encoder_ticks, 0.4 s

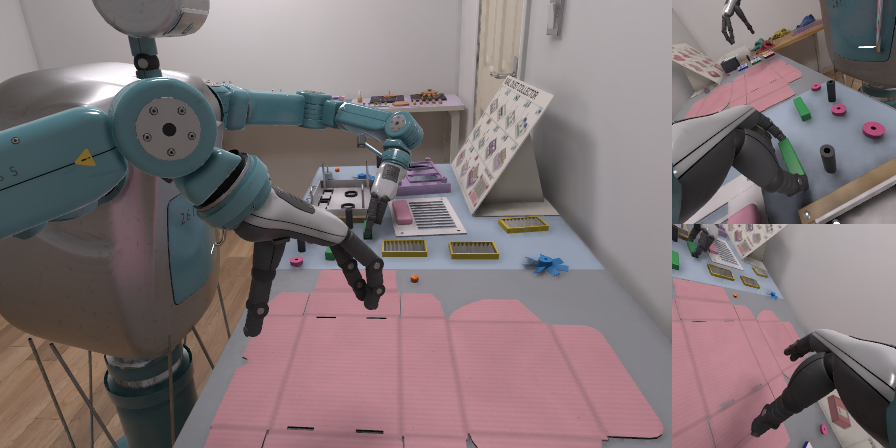R joints 90 96 -58 131 98 -65 7, 429 -338 167, 0 0 -100, 87 50 0, 96, tips 15 -12 123, 21 106 124, 4 106 125. L joints 88 55 -82 96 121 -75 -49, 453 207 22, -34 -1 -94, -2 100 0, 40, tips 16 -8 125, 16 -83 126, 6 -44 71. Torso joints 167. Base. Camera 513 -720 418, -13 91 -39, 99 11 -6
3076,3139,1386,3536,3164,1309,2130,96,15,-12,123,21,106,124,4,106,125,3055,2675,1111,3138,3422,1199,1491,40,16,-8,125,16,-83,126,6,-44,71,167,0,0,2048

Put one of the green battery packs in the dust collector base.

3076,3139,1385,3535,3164,1310,2130,96,15,-12,123,21,106,124,4,106,125,3102,2685,1145,3161,3446,1150,1543,26,16,-29,123,16,-62,122,6,-44,66,167,0,0,2048
